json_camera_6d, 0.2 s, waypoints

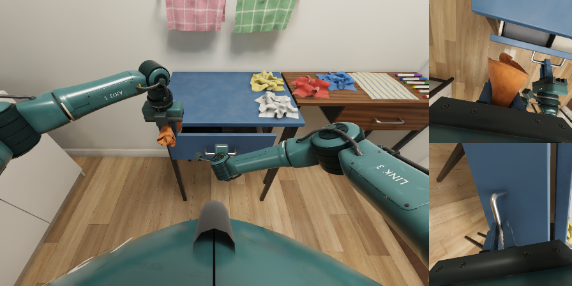R 24 45 751, -1 -15 99, 0 -99 -15, 11. L -152 -30 603, 0 67 74, 100 1 -1, 27. Base. Head 0 48. Camera 665, 0 -67 -74
{"right": {"position": [0.024, 0.045, 0.751], "rotation": [-1.000, 0.003, -0.012, -0.001, -0.988, -0.154], "gripper": 0.011}, "left": {"position": [-0.152, -0.030, 0.603], "rotation": [0.012, -0.745, 0.667, 1.000, 0.010, -0.007], "gripper": 0.027}, "base": [0.000, 0.000, 0.000], "head": [-0.002, 0.838]}

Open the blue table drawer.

{"right": {"position": [0.024, 0.071, 0.732], "rotation": [-1.000, -0.002, -0.011, 0.003, -0.990, -0.139], "gripper": 0.000}, "left": {"position": [-0.152, -0.030, 0.602], "rotation": [0.011, -0.746, 0.666, 1.000, 0.010, -0.006], "gripper": 0.025}, "base": [0.000, 0.000, 0.000], "head": [-0.002, 0.837]}
